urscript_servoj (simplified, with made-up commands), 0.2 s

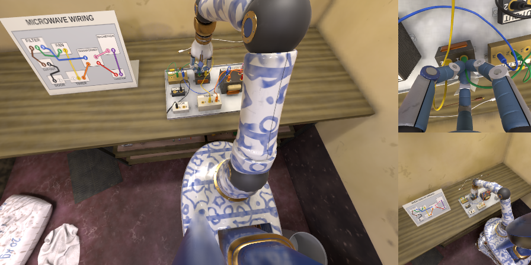R joints 4 25 14 94 -3 58 -39, 544 74 934, 5 7 -100, 65 75 9, 1, tips 0 -7 146, 8 4 147, -7 5 146. Torso joints 454. Base. Head -7 66. Camera -2 144 1455, 41 -5 -91, -12 -99 0
servoj([0.0667, 0.4380, 0.2446, 1.6384, -0.0457, 1.0144, -0.6790])
rq_move(254)
set_thumb([0.000, -0.007, 0.146])
set_index([0.008, 0.004, 0.147])
set_middle([-0.007, 0.005, 0.146])
set_torso([0.454])
set_base([0.000, 0.000, 0.0000])
set_head([-0.1205, 1.1493])

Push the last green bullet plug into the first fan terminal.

servoj([0.0665, 0.4408, 0.2440, 1.6369, -0.0466, 1.0153, -0.6790])
rq_move(255)
set_thumb([0.000, 0.002, 0.142])
set_index([-0.005, -0.003, 0.139])
set_middle([0.005, -0.003, 0.139])
set_base([0.000, 0.000, 0.0001])
